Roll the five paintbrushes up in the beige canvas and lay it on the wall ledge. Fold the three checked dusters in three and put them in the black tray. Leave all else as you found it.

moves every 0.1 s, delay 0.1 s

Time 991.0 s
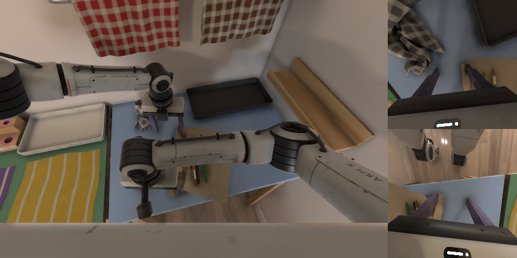C556 R473643283500600500400500503088e548577289 L475643343499600504600501495082e419547301 E500556

R492500501 L494500499500500500495
R492500501 L495499499
R491500501500500500496 L495500499500500500496
R491500500 L494500499
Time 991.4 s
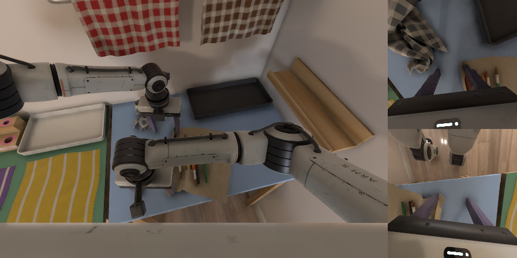C556 R469643284500600500400500503083e545577288 L473643343500600504600501495073e416547300 E500556

R492500500 L493500498500500500496
R492500501 L494500498
R491500501500500501497 L495500498499500500496
R492500501 L495500499
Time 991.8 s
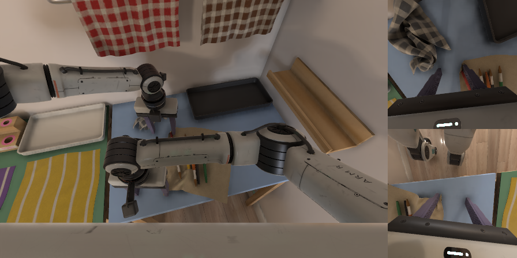C556 R465643284500600500400500503080e541576288 L470643342500600504600501495065e414547299 E500556

R494500501 L495500500500500500500
R496500500 L497500499
R497500500 L498500499
hold
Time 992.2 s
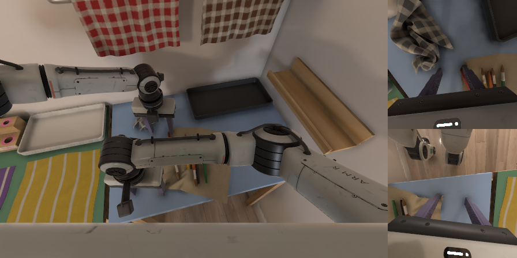C556 R463643284500600499400500503080e539576287 L468643341500600504600500495065e412547299 E500556

hold
hold
hold
R500499500 L501498500
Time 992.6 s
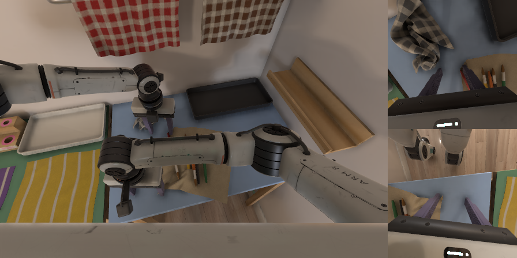C556 R463643284499600500400499503080e538576287 L468643341500600504600501495065e412546298 E500556

R500496500500500500503 L501496500500500500497
R500492500 L501493501
R501490500500500500505 L501490501500500500495
R503489500 L503488500
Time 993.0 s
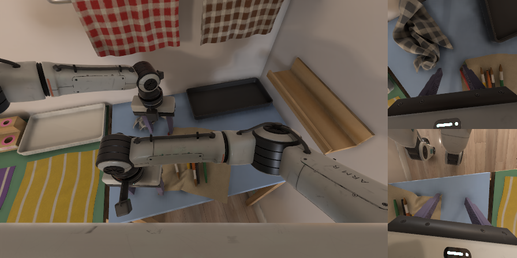C556 R463640284499600500400499503080e538576287 L469640342500600504600500495063e412546299 E500556

R507489501500500499511 L506488500500499500493
R515491502500501499500e513495507 L510492499499498500500
R522495502500502500507 L514496498499498500492
R528499503500502500500 L517499498499497500500
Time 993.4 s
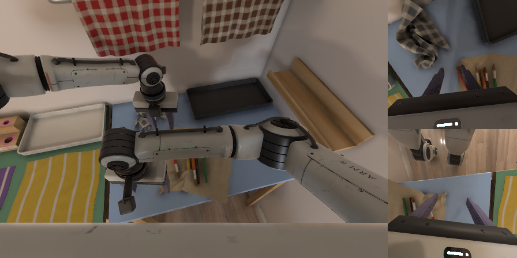C556 R468636285500600500400500504098e541574289 L472636341500600503600500497045e413544299 E500556

R531500503500503500506 L518500498499496500493
R532500503 L519501497499496500500
R532501504500502499507 L518501497499496500493e515499504
R533501504500503499500 L518501498499496499500
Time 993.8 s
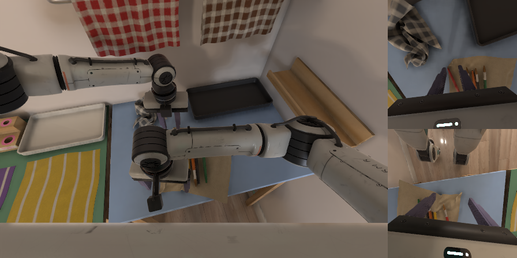C556 R481636286499600500400499508111e555575291 L480636340500600501600500503031e419545301 E500556

R532501503500503499507 L518500498500497499493
R529502503500502499500 L517501497499497500500
R524503503500502500500 L514502498499497500500
R517505502 L510504499500498500500
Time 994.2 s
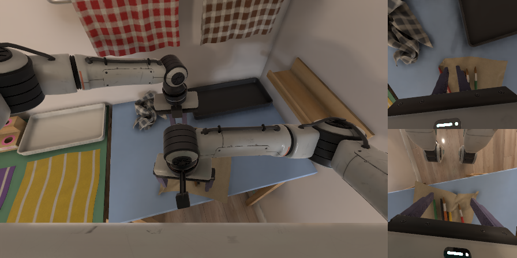C556 R495637287500600501401500511118e568575290 L488636339500600500600500508024e425545302 E500556

R510507501 L506505499
R505509500e503499500 L503505499
R501509500 L501505500
R500506501 L500504500
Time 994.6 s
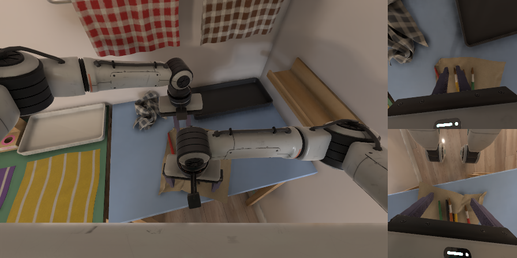C556 R499640288500600501401500512118e574576289 L490638339500600500600500509024e428547303 E500556

R500503500
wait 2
L500500500
hold
R500501500
R500503500
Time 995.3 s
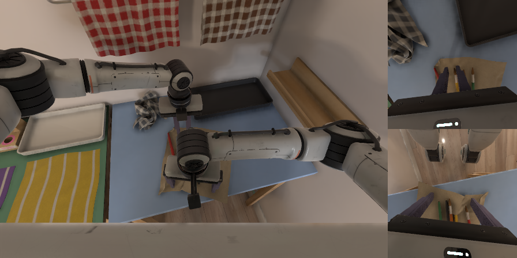C556 R499641288500600501401500512118e574576289 L490639339500600500600500509024e428547302 E500556

R500505500
R500504500
hold
hold
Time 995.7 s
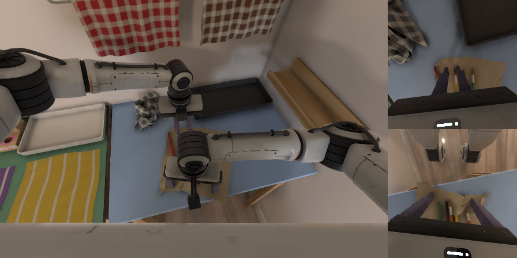C556 R499643288500600501401500512118e574577288 L490639339500600500600500509024e428547302 E500556

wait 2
R500501500
R500502500
R500503500
R500503500
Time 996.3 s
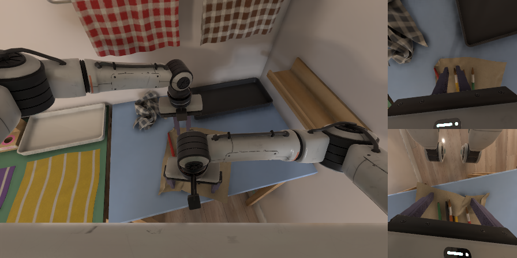C556 R499643288500600501401500512118e574577288 L490639339500600500600500509024e428547302 E500556

R500503500
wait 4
L500501500
R500502500 L500502500
L500504500
L500505500
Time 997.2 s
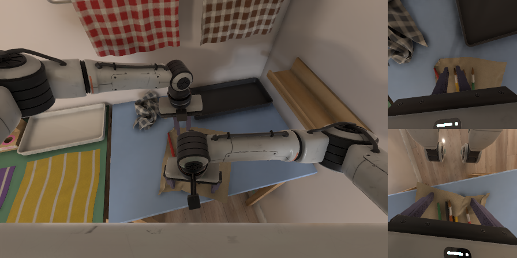C556 R494643287500600501401500510118e569576289 L484639338500600500599500511024e424547300 E500556

L500505499
L499505499
L498504498
L497503496
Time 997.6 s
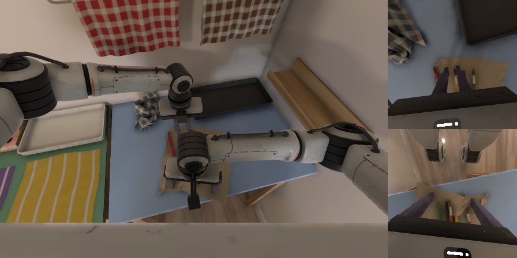C556 R494643287500600501401500510118e569576289 L484641337500600500599500511024e424548300 E500556

L497502495
L497501494
L498500491
L500500490
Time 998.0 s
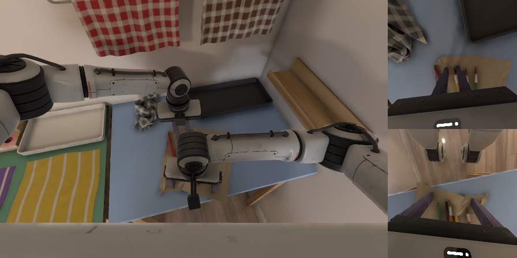C556 R494643287500600501401500510118e569576289 L483642336500600501599500511024e422548300 E500556

L501500489
L501500488e497496500
L501500489499499500500
L501500490
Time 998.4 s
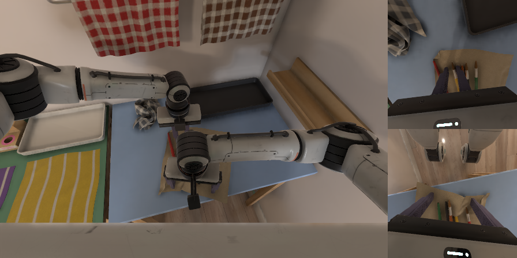C556 R494643287500600501401500510118e569576289 L483642330500600501599500511024e420547300 E500556

L501501493
L501501496
R500503500 L501500498
hold
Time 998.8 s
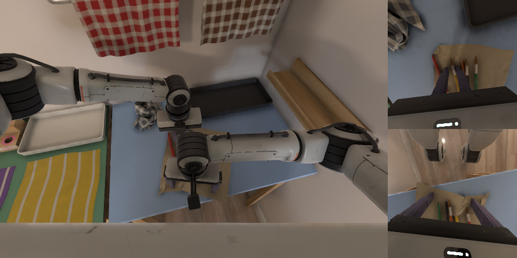C556 R494643287500600501401500510118e569576289 L484642327500600500599500512024e419548299 E500556

R500502500
hold
L500500500500500500492
L501500500
L501500501500500500485
L502500501
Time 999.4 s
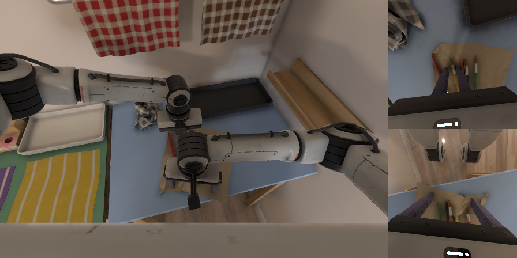C556 R494643287500600501401500510118e569576289 L484642327500600500599500512024e419548299 E500556

L502500501500500500494
L501500501500500500494
L501500501500500500495
hold
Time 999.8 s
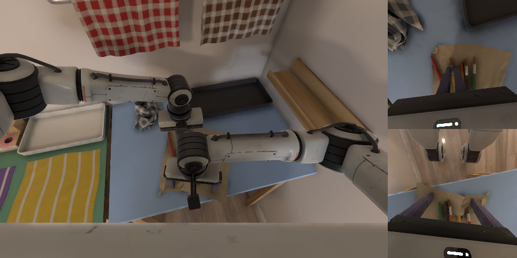C556 R494643287500600501401500510118e569576289 L485642327500600500599500512011e420548300 E500556

hold
L500500500
hold
hold
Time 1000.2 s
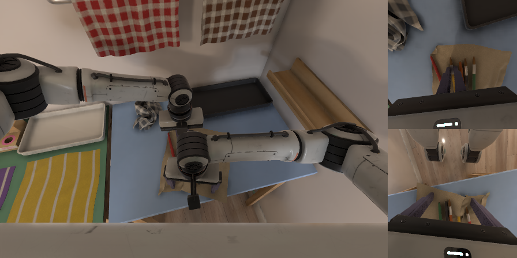C556 R494643287500600501401500510118e569576289 L485642327500600500599500512011e420548300 E500556

hold
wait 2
L500500502
L499500503
L499500504
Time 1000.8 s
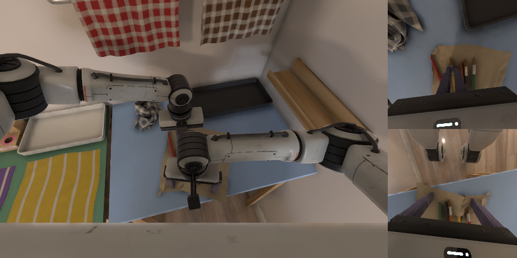C556 R494643287500600501401500510118e569576289 L485642328500600500599500512011e421548300 E500556

L499500505
L500500506
L500499506
L499499506
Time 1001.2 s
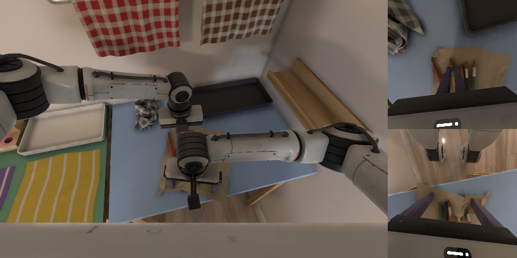C556 R494643287500600501401500510118e569576289 L485642330500600500599500512011e421548300 E500556

L499500506
L499500506
L500500505
L500500505
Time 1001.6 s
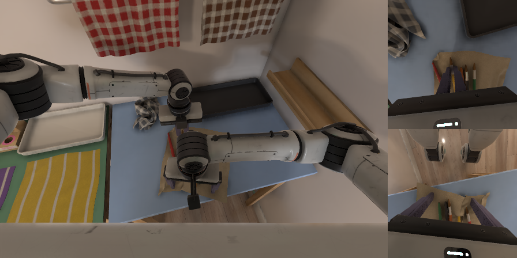C556 R494643287500600501401500510118e569576289 L484642333500600500599500512011e422548300 E500556

L499500506
L499500506
L499500505
L500499505
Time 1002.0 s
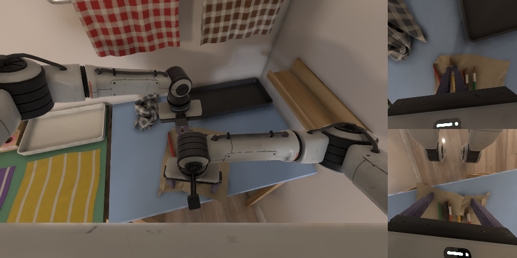C556 R494643287500600501401500510118e569576289 L484642335500600500599500512011e423548300 E500556

L500499506
L499500506
L499500506
L499500506
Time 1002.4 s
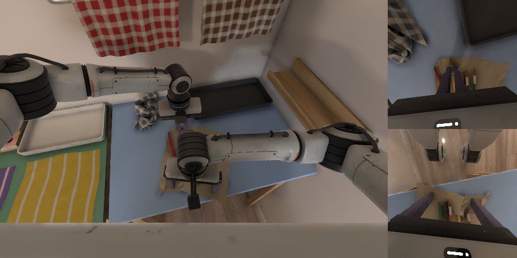C556 R494643287500600501401500510118e569576289 L484642337500600500599500512011e423549300 E500556

L499500506
L500500505
L500499506
L499499506
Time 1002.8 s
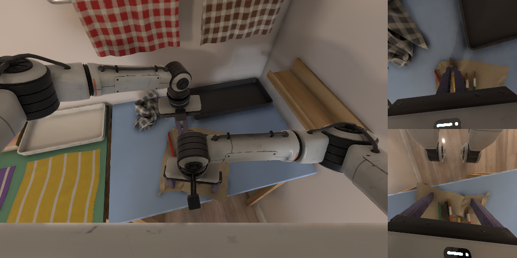C556 R494643287500600501401500510118e569576289 L483641340500600500599500512011e425549300 E500556

L499500505
L499500504
L500500503
hold
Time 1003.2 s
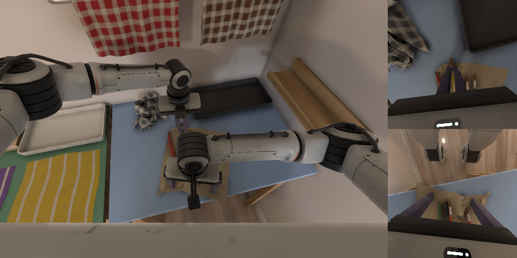C556 R494643287500600501401500510118e569576289 L483641342500600500599500512011e425549300 E500556

hold
R500501500 L499498500
R500498500 L498495500
R500494500 L498491500
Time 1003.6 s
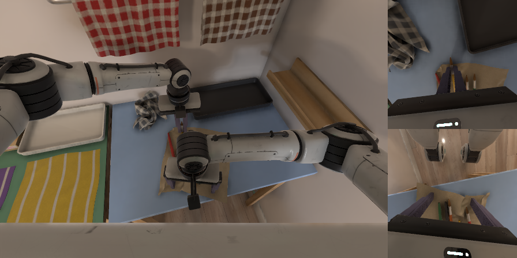C556 R499644288500600501401500512118e574577288 L489641343500600500600500510011e430550302 E500556

R500490501 L497489498e494489501
R500488502 L493487497500501500500
R501488503500500500492 L488486496500502500500
R502490507500499499500 L480487493500503500500
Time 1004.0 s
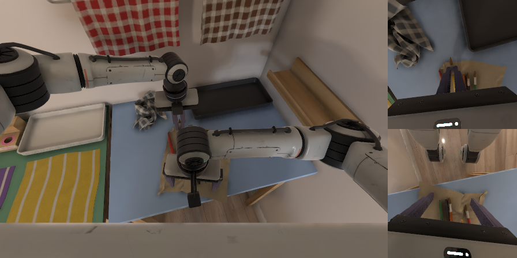C556 R499639288500600501401500512118e574576289 L486636342500600500600500509011e427545303 E500556

R502494510499497499485 L473490490499504500500
R502497512499497500500 L468492488499506500500
R503499514500497500477 L465493487500507500500
R503499515500496500500 L463493486500506500500
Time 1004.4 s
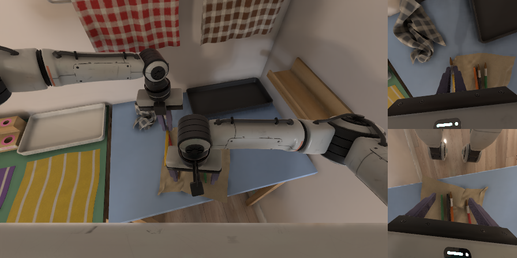C556 R500636293500600500400500508095e574573290 L474631338500600501600500501011e415542300 E500556

R503499515500496500492 L462494486499506500500e465490484
R504499514500496500500 L462494486499507501500
R504499514500497500493 L464494486499507501500
R503499515500497500500 L467494487499506500500
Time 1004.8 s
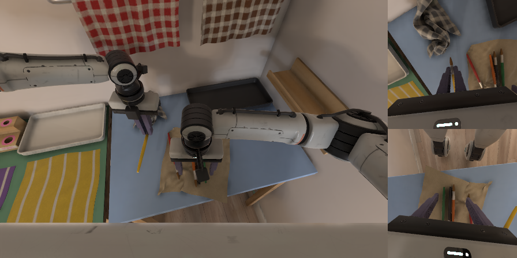C556 R501636299500600499400500502080e576571291 L457629332500600501600500491011e399538293 E500556

R502500515500497500496 L472495490500504500500
R502502514500497500500 L480497493500503500500
R502503513500497500496 L488498496499502501500
R501504514500497500500 L495499498
